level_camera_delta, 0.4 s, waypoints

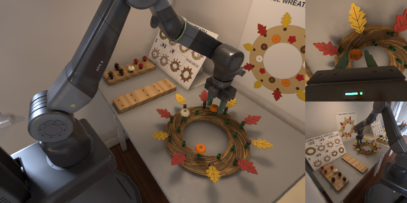R 239 537 545, 0 100 0, 52 0 -86, 48. Base. Camera 618, -2 67 74, 100 3 0

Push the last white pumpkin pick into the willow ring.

R486458513500500499500 B500500500
